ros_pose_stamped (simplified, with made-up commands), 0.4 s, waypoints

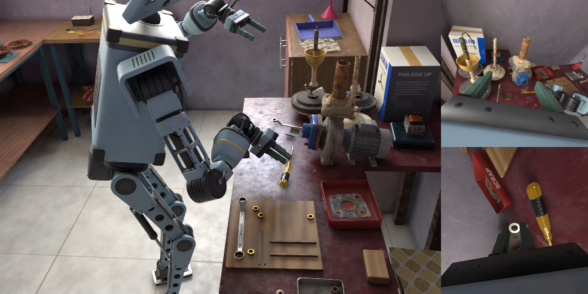R 458 -241 852, 70 -44 -56, -37 44 -82, 22. L 491 167 1180, 64 -67 -39, -72 -69 0, 90. Base. Camera -49 -1456 1773, 18 82 -55, 97 -25 -6
right_pose: {position: {x: 0.4581, y: -0.2412, z: 0.8524}, orientation: {x: -0.356, y: 0.809, z: -0.390, w: 0.260}}
right_gripper: {position: 0.0217}
left_pose: {position: {x: 0.4910, y: 0.1665, z: 1.1799}, orientation: {x: 0.765, y: -0.327, z: 0.510, w: 0.217}}
left_gripper: {position: 0.0900}
base: {forward: 0.0000, left: 0.0000, turn_left: 0.000}

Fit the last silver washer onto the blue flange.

right_pose: {position: {x: 0.4868, y: -0.1262, z: 0.8564}, orientation: {x: -0.393, y: 0.669, z: -0.514, w: 0.365}}
right_gripper: {position: 0.0179}
left_pose: {position: {x: 0.4909, y: 0.1666, z: 1.1802}, orientation: {x: 0.765, y: -0.327, z: 0.509, w: 0.219}}
base: {forward: -0.0001, left: 0.0001, turn_left: 0.000}
